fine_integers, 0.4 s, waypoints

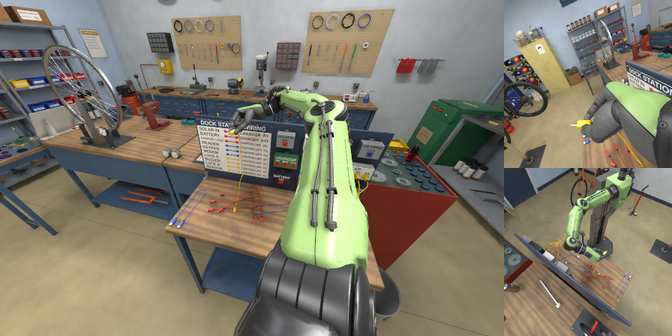R 453 -560 459, 13 81 -57, 99 -16 0, 0, tips 14 36 123, 16 59 125, 7 45 62, -10 44 56. Base. Head -60 36. Camera 94 -77 713, 41 -70 -58, -86 -50 0
45324,-56006,45941,-17944,-15281,-9352,31,1399,3638,12331,1609,5852,12494,688,4486,6191,-1007,4370,5572,0,0,0,-10440,6199

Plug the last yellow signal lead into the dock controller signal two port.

44390,-56868,55650,-18727,-15817,-9193,0,2081,7300,10305,2413,2177,10294,680,4487,6202,-1006,4367,5578,2,0,5,-10434,6199
